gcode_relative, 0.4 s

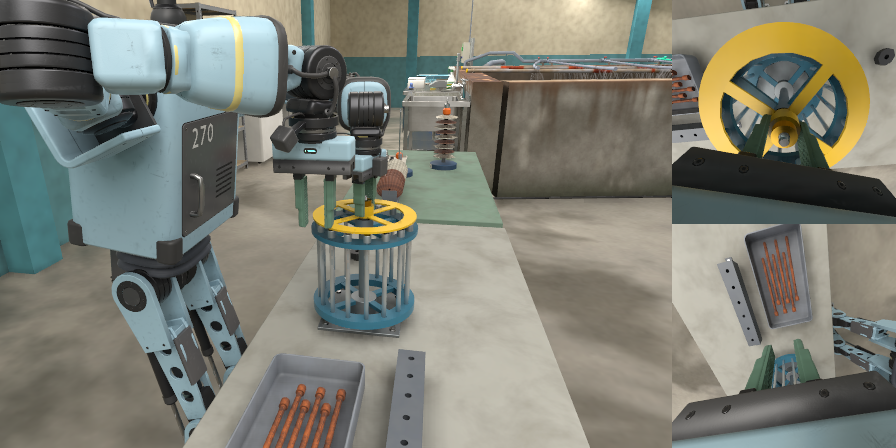R 393 -308 340, 0 0 -100, -100 -2 0, 28. L 421 2 259, 0 0 -100, 32 95 0, 37. Base. Camera 560 -950 571, -20 92 -34, 98 20 -1

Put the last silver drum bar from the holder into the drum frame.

T2 G91 G1 X-0.3 Y-0.5 Z-6.0 A0.0 B0.0 C0.0 S27.8
